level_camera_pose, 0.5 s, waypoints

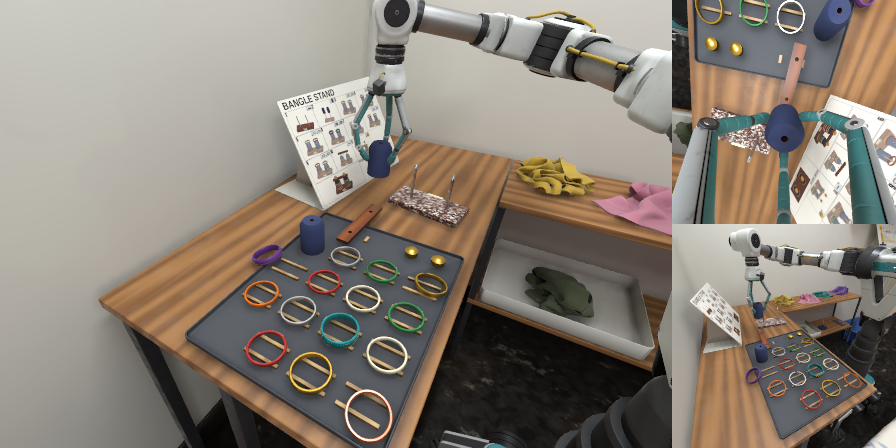R 109 314 751, 0 100 0, -65 0 76, 50, tips 0 -31 199, 28 16 199, -28 16 199. Camera 485, 1 56 83, 100 -1 0
R527578438500600500435500576050t500500500i500500500m500500500

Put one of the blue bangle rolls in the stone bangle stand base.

R547575463500600500447500585035t500508499i486494497m514493496
